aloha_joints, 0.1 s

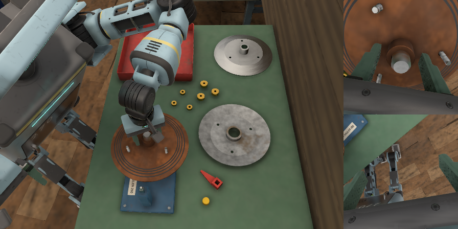R joints 20 136 45 115 -38 91 -131, 355 -247 355, 0 0 -100, 0 -100 0, 110. L joints 142 29 -101 117 -74 81 44, 413 84 142, 0 0 -100, -66 -75 0, 58. Torso joints 356. Base. Camera 712 -211 882, -31 45 -84, 87 49 -6
[2.472, 0.500, -1.771, 2.049, -1.289, 1.407, 0.769, 0.53, 0.354, 2.377, 0.785, 2.011, -0.656, 1.588, -2.284, 1.00, 0.356, 0.000, 0.000, 0.000]

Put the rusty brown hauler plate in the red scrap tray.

[2.455, 0.504, -1.783, 2.060, -1.315, 1.391, 0.779, 0.53, 0.354, 2.376, 0.785, 2.012, -0.656, 1.588, -2.283, 1.00, 0.356, 0.000, 0.000, 0.000]
